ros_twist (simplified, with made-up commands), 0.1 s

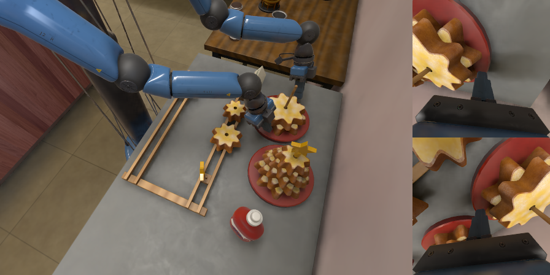R 576 173 57, 40 20 -90, 8 96 26, 0. L 595 380 56, 35 -28 -90, 8 96 -27, 0. Base. Camera 661 -264 712, -32 36 -88, 78 62 -3

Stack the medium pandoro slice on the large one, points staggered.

right_twist: {linear: {x: -0.015, y: -0.041, z: 0.095}, angular: {x: -0.02, y: 0.04, z: 0.18}}
right_gripper: {position: 0.000}
left_twist: {linear: {x: -0.055, y: -0.017, z: 0.095}, angular: {x: -0.01, y: 0.00, z: 0.18}}
left_gripper: {position: 0.000}
cmd_vel: {linear: {x: 0.000, y: 0.000}, angular: {z: 0.00}}
